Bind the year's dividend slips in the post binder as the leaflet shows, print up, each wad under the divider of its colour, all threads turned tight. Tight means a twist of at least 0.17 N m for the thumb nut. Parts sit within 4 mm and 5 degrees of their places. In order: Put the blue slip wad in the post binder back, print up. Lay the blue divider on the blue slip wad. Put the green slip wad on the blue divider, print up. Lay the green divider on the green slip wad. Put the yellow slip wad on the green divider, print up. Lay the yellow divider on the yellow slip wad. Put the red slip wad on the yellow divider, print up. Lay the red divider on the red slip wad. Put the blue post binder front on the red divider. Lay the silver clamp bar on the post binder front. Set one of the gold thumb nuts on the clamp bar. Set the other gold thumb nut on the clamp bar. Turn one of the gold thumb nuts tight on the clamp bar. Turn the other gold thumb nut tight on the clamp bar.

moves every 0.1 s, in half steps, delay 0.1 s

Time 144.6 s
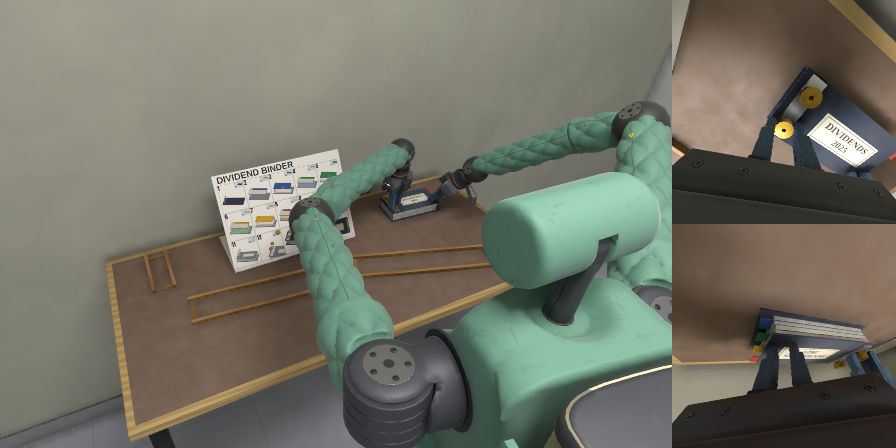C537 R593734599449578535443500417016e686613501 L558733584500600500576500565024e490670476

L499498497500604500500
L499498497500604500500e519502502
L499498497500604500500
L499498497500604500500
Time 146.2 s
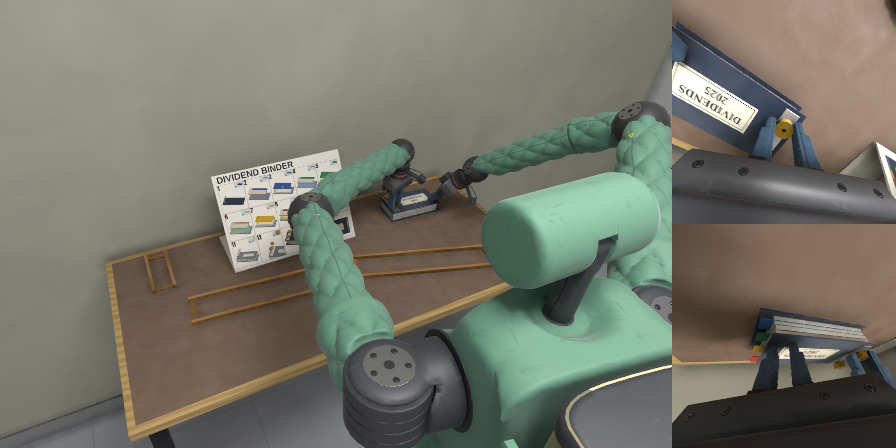C537 R593734599449578535444500417016e686613501 L558733584500600500423500436024e489666477

L499498497500606500500
L499498497500604500500
L499498497500606500500e523508503
L499498497500582500500
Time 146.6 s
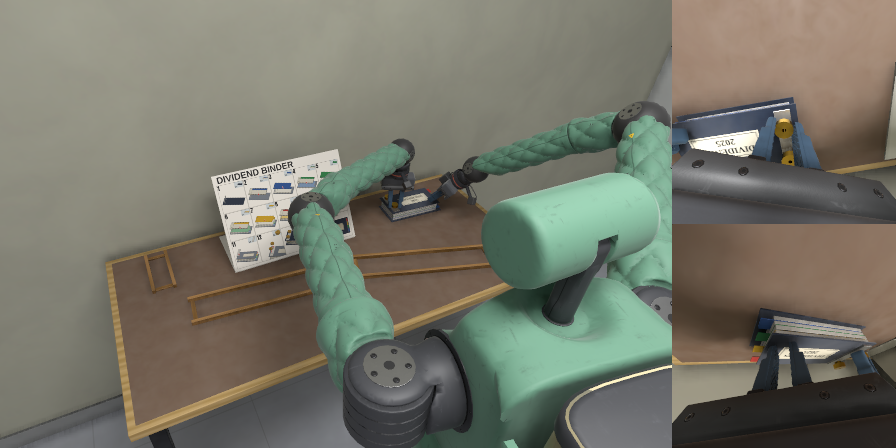C537 R593734599449578535444500417016e686613501 L558733584500600500400500510024e490666477

L499498497500540500500
hold
hold
L499498497500500500510
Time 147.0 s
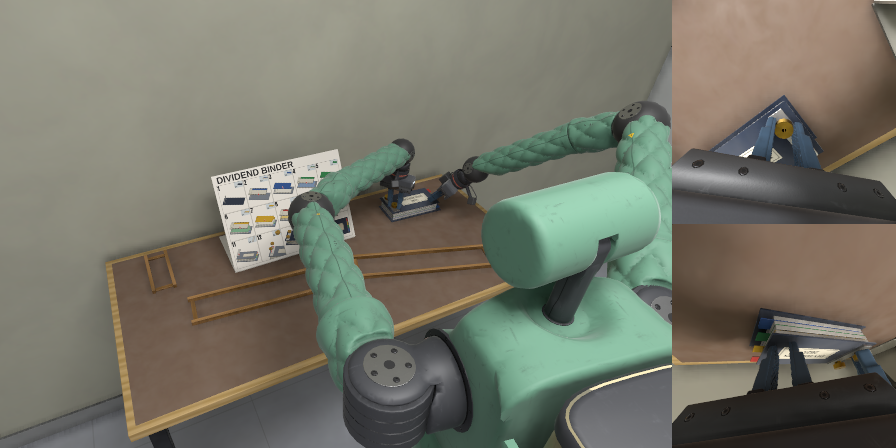C537 R593734599449578535444500417016e686613501 L558734584500600500411500546024e490665477

hold
hold
hold
L499496497500492500500
